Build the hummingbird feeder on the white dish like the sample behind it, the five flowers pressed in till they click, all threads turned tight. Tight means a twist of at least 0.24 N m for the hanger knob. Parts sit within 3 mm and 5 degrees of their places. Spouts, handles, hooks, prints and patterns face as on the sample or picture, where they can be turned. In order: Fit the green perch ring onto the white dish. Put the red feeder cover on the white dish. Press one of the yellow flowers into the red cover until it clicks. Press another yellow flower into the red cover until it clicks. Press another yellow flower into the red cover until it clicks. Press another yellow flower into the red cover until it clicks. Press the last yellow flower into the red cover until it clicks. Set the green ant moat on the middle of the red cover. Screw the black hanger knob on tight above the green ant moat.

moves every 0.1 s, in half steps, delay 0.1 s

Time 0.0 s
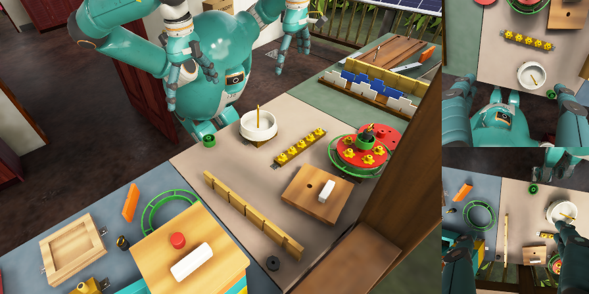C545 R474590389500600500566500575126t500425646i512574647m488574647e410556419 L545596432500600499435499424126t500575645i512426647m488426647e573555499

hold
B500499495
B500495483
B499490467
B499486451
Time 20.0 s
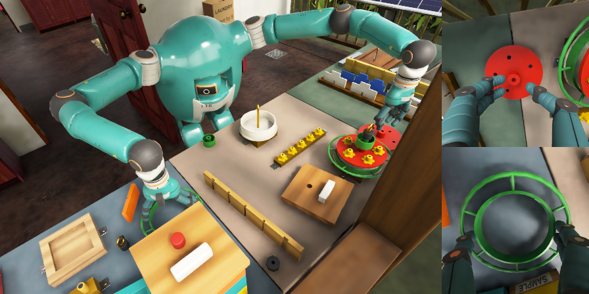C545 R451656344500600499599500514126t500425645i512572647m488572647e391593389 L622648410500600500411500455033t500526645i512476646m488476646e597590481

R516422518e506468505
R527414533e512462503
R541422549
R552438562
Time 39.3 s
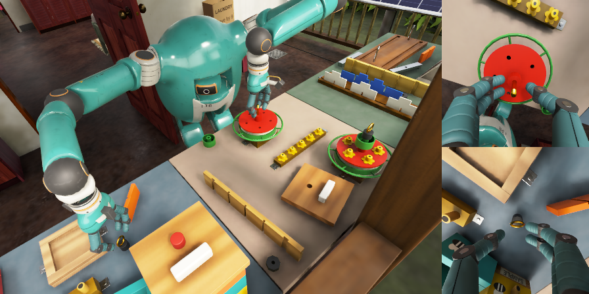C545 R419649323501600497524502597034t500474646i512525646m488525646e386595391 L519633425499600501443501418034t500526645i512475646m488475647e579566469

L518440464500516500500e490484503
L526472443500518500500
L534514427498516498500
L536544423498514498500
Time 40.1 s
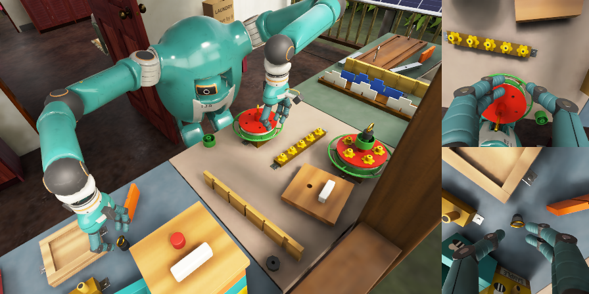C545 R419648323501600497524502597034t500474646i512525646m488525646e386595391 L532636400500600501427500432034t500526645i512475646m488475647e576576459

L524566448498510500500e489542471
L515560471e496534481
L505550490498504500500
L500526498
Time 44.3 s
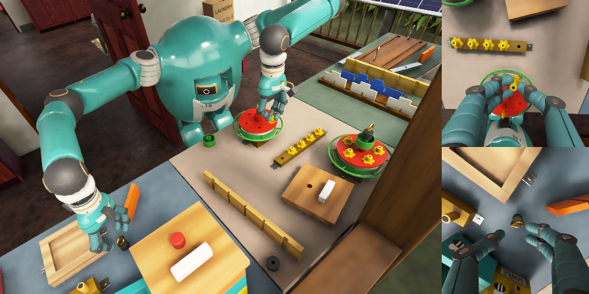C545 R419648323501600497524502597034t500474646i512525646m488525646e386595391 L525625411500600499420499439003t500510645i512490646m488490647e577568465

L452460589t500492497i500506498m500508497e503462532
L452474589502498500500e499464528
L452494589e498472522
L462534572m500507497
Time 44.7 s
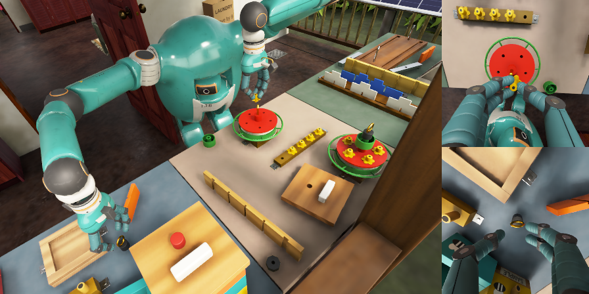C545 R419648323501600497524502597034t500474646i512525646m488525646e386594391 L514620430500600499421500439002t500510645i512490646m488491647e577560471

L475568550
L485574525
L493560509
L498532502
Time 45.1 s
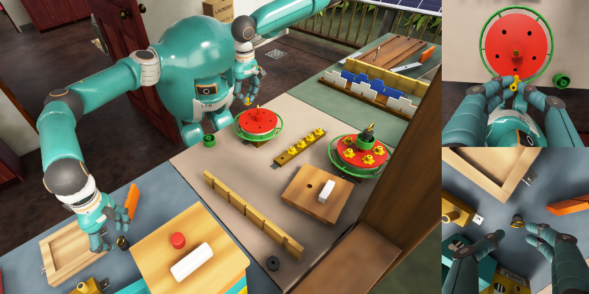C545 R419649323501600497524502597034t500474646i512525646m488525646e386594391 L510634437500600500421500439002t500510645i512490646m488491647e577564468

hold
hold
hold
hold
L505508494502506500500
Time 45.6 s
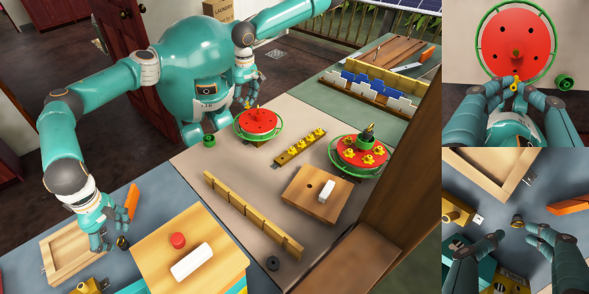C545 R419649323501600497524502597034t500474646i512525646m488525646e386594391 L510635437500600500421500439002t500510645i512490646m488491647e577565468

L507514489502512500500
L508518485502514500500
L507518487502512500500
L505520492
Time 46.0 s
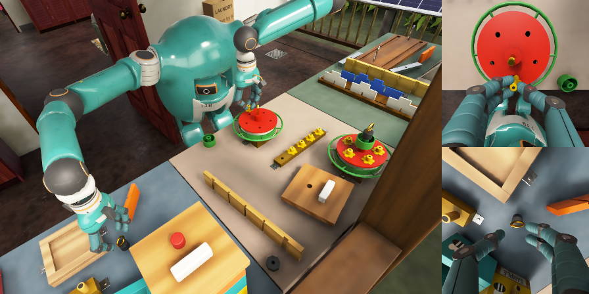C545 R419649323501600497524502597034t500474646i512525646m488525646e386594391 L512638434500600502416501446002t500510645i512490646m488491647e578568466

L500518498
L498512500
L500504500
Le500494504
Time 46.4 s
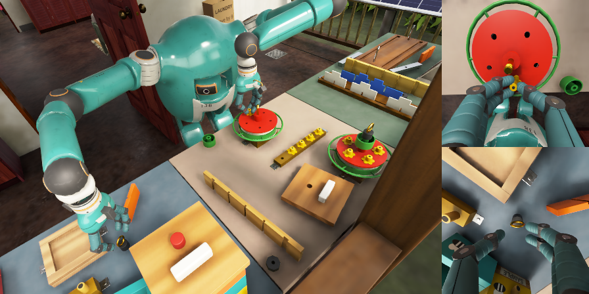C545 R419649323501600497524502597034t500474646i512525646m488525646e386594391 L512641434500600502416501447003t500510645i512490646m488491647e578570465

hold
hold
L500508498
L502518496
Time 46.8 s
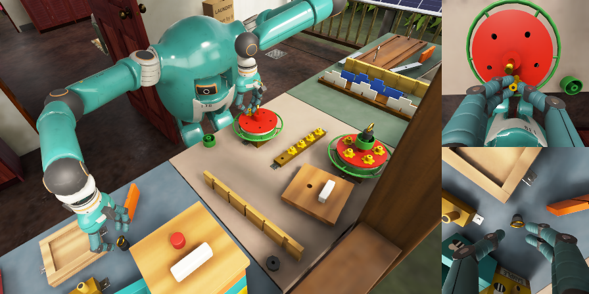C545 R419648323501600497524502597034t500474646i512525646m488525646e386595391 L512642434500600502416501446003t500510646i512490646m488490647e578569465

L505522494
L507526493
L509526493502500500500
L509526493
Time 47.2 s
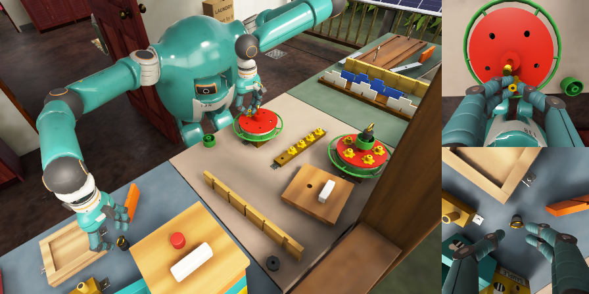C545 R419648324501600497524502597034t500474646i512525646m488525646e386595391 L512642434499600502415500447003t500510645i512490646m488490646e578570465

hold
hold
L506518497t500494498i500505499m500506499
L504510498t500498499i500502499m500502499
L504508498t500501500i500499500m500499500
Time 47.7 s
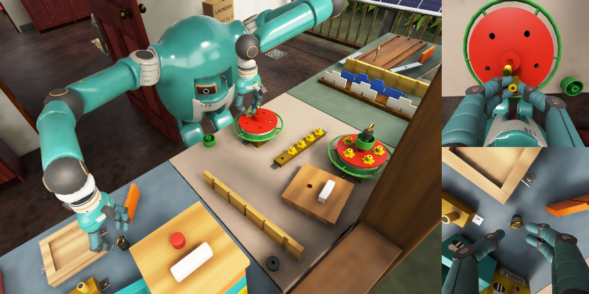C545 R419649323501600497524502597034t500474646i512525646m488525646e386595391 L512642434499600502415500447003t500510645i512490646m488490646e578570465

L502506498t500502500i500498500m500498500
L502504500t500504500i500496500m500497500
L502502500t500505500i500495500m500495500
L500494500t500509501i500491501m500492501
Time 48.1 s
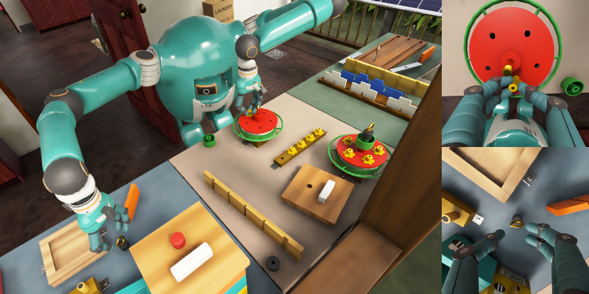C545 R419649323501600497524502597034t500474646i512525646m488525646e386595391 L512642434499600502415501447009t500513644i512487646m488487646e578570465

L500484502t500508501i500491501m500491501
L500472502t500505501i500496501m500495500
L500462500m500499500
L500452498i500501500e496474516
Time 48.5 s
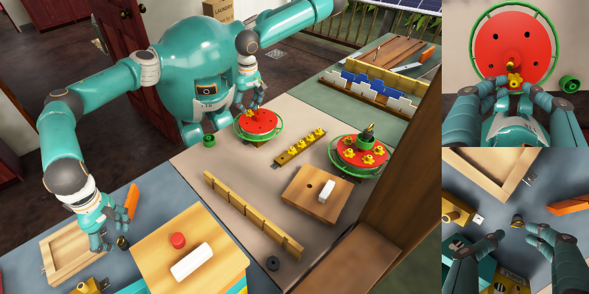C545 R419648323501600497524502597034t500474645i512525646m488525646e386595391 L512637434499600502415501447023t500520646i512480647m488480647e578568466

L507448493500498500500
L525448471498494500500
L546456449498492500500
L559486434500494500500
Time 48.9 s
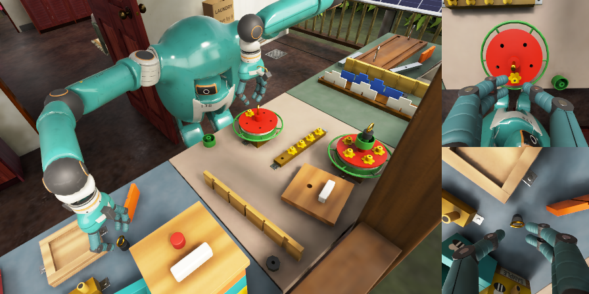C545 R419648323501600497524502597034t500474645i512525646m488525646e386595391 L517626428499600501417500444023t500521646i512480647m488481647e579565470

L566518427500494498500
L569534421498494498500e509528489
L567536423498494500500e505526487
L567538423498494500500
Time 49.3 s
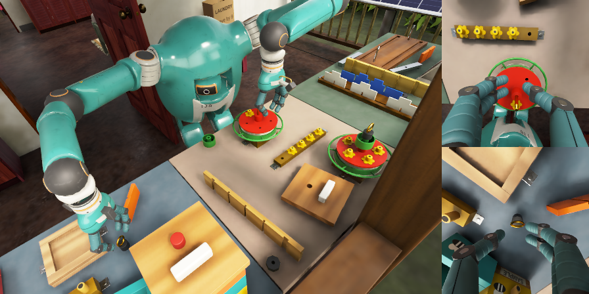C545 R419648323501600497524502597034t500474646i512525646m488525646e386595391 L532631412499600501420500440023t500521646i512480647m488481647e581571468

L566544427498494498500
L555562440498494498500
L539576456498494500500
L519572476
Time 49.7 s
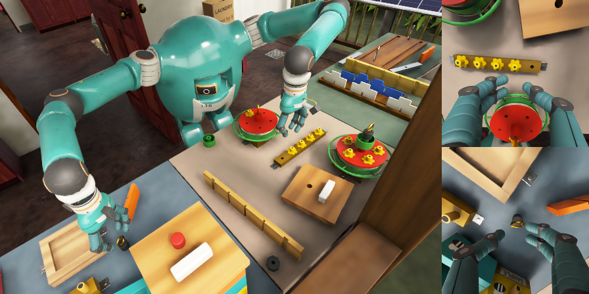C545 R419649323501600497524502597034t500474646i512525646m488525646e386595391 L544644399500600501423500437023t500521646i512480647m488481647e582580463

L507558493498498500500
L502532500
hold
L500500500
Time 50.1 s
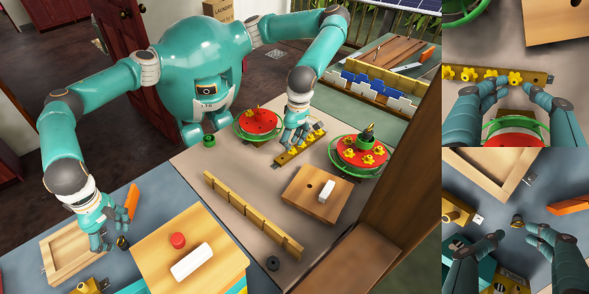C545 R419648323501600497524502597034t500474646i512525646m488525646e386595391 L545652398500600500423500436023t500521646i512480647m488481647e582583462

hold
hold
L500514500500504500500
L500526500500510500500e498506496
L500526500
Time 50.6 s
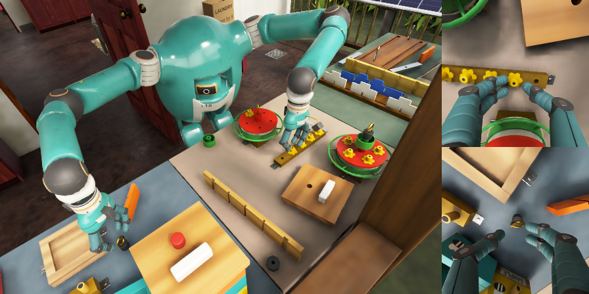C545 R419649323501600497524502597034t500474646i512525646m488525646e386595391 L545655398500600500421500438023t500521646i512480647m488481647e582584461

L498516500
hold
L500502500
hold
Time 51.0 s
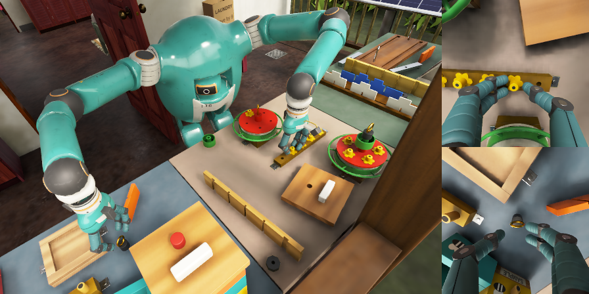C545 R419649323501600497524502597034t500474646i512525646m488525646e386595391 L545657398500600500421500439023t500521646i512480647m488481647e582585461

hold
L500500500t500495500i500505500m500505500
hold
Lt500495500i500505500m500505500
Lt500495500i500505500m500505500
Lt500495500i500505500m500505500
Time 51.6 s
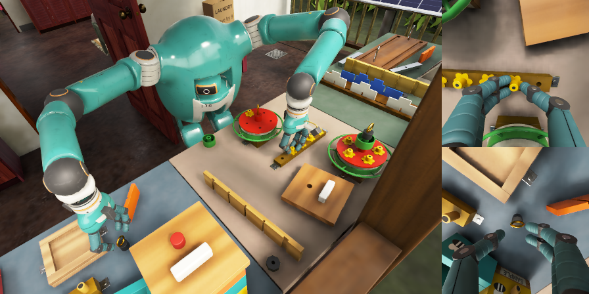C545 R419649323501600497524502597034t500474646i512525646m488525646e386595391 L545657398500600500421500439011t500515646i512486647m488486647e582585461

Lt500495500i500505500m500505500
Li500505500m500506500
Lt500500499i500503500m500501500
Lt500495498i500502499m500503498
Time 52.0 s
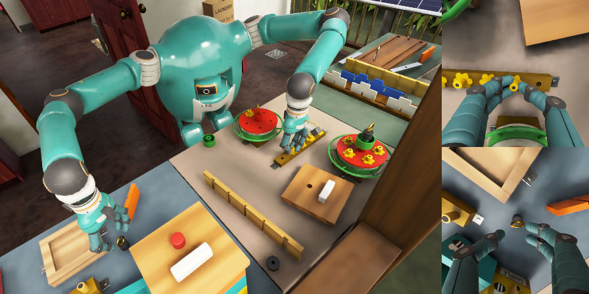C545 R419649323501600497524502597034t500474646i512525646m488525646e386595391 L545657398500600500421500439006t500513646i512490647m488489648e582585461

Lt500492496i500504497m500505497
Lt500489496i500506497m500507497
hold
hold
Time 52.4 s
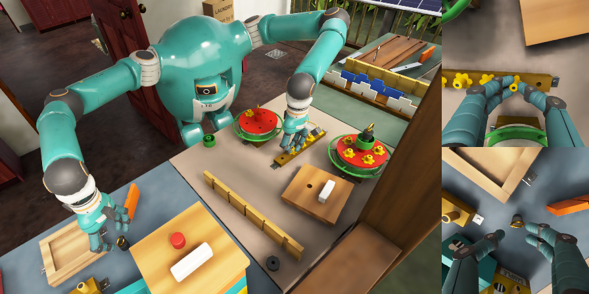C545 R419649323501600497524502597034t500474646i512525646m488525646e386595391 L545657398500600500421500439003t500510645i512490646m488490647e582585461

Lt500492497m500507497
hold
hold
L500490500
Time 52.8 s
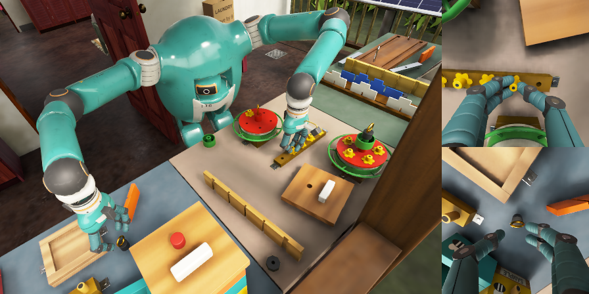C545 R419649323501600497524502597034t500474646i512525646m488525646e386595391 L545657398500600500421500439003t500510645i512490646m488490646e582585461

L500478500
L498460504
L493446511
L478438534
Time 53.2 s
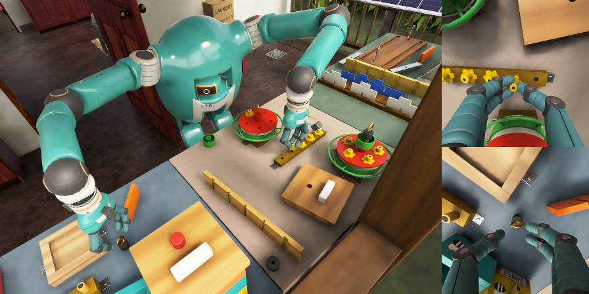C545 R419649323501600497524502597034t500474645i512525646m488525646e386595391 L544649399500600500421500439003t500510645i512490646m488490646e582582463

L463436558
L456442574
L451446581e506456535
L451450581e501456532
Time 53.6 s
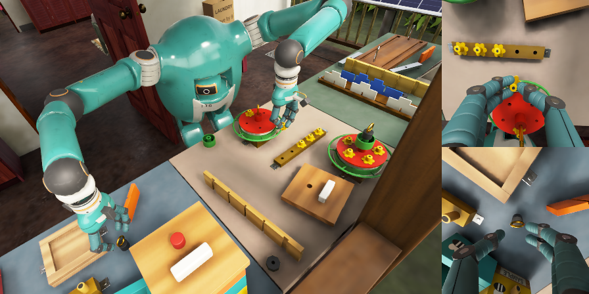C545 R419648323501600497524502597034t500474646i512525646m488525646e386594391 L535636413500600500421500439003t500510645i512491646m488490646e584573470

L454458575500498500500
L468496551
L483526524502500500500
L495530508
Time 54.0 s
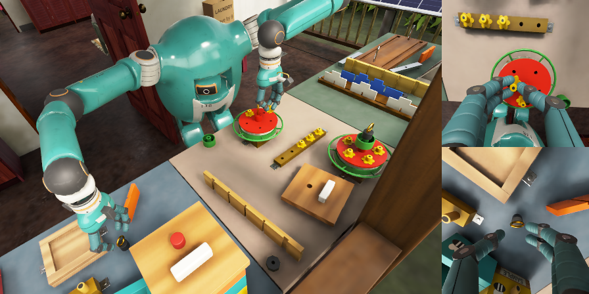C545 R419648323501600497524502597034t500474645i512525646m488525646e386595391 L528634425500600499421500439002t500510645i512491646m488490646e585569473

hold
hold
hold
L500500500
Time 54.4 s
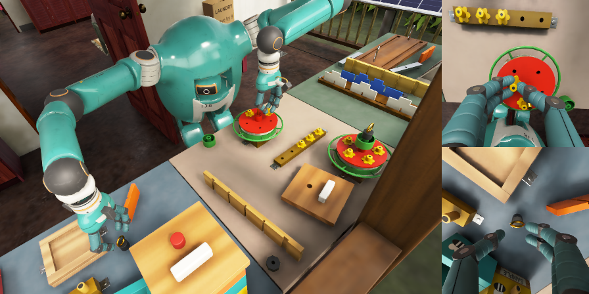C545 R419649323501600497524502597034t500474646i512525646m488525646e386595391 L527635425500600500421500439002t500510645i512491646m488490646e585570473

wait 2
L505504492500506500500
L509510487500510500500
L509514487500512500500
L509514489500512500500
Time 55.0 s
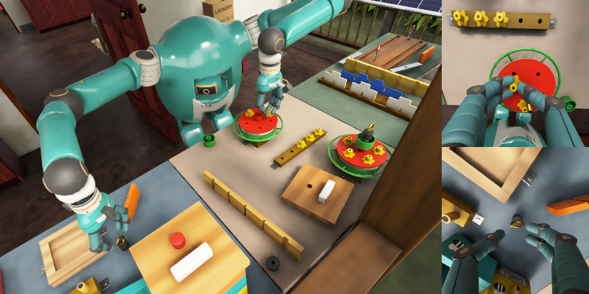C545 R419649323501600497524502597034t500474645i512525646m488525646e386595391 L529637423500600500418500443002t500510645i512491646m488490646e585572472

L505518492
L500520496
L500512500
hold
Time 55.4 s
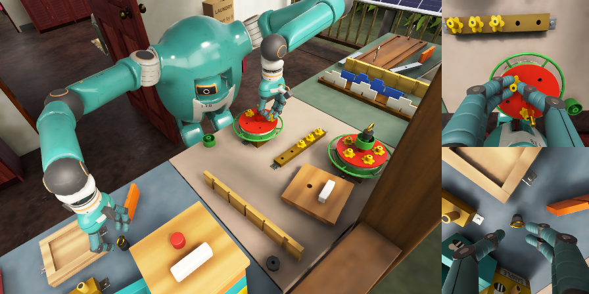C545 R419649323501600497524502597034t500474645i512525646m488525646e386595391 L530641422500600500416500446002t500510645i512491646m488490646e585574471

hold
hold
L498510500
L496518502
L494522503
